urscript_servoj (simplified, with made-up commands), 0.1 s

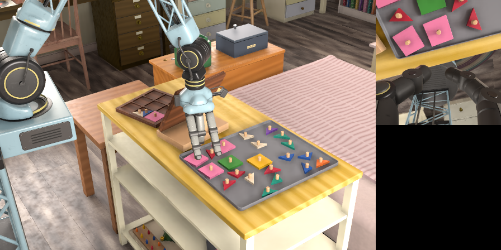R joints -5 31 -26 128 30 27 56, 529 -150 154, 0 0 -100, -18 -98 0, 20, tips 0 -23 176, 30 126 156, 0 21 178, -30 126 156. Torso joints 575. Base. Camera -34 -1352 983, 35 79 -51, 90 -43 -4
servoj([-0.0788, 0.5468, -0.4484, 2.2315, 0.5215, 0.4725, 0.9690])
rq_move(221)
set_thumb([0.000, -0.023, 0.176])
set_index([0.030, 0.126, 0.156])
set_middle([0.000, 0.021, 0.178])
set_ring([-0.030, 0.126, 0.156])
set_torso([0.575])
set_base([0.000, 0.000, 0.0000])

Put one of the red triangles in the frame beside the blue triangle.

servoj([0.0270, 0.6429, -0.3988, 2.1496, 0.5505, 0.4463, 0.8829])
set_index([0.030, 0.128, 0.154])
set_ring([-0.030, 0.128, 0.153])
set_base([0.000, 0.000, -0.0002])
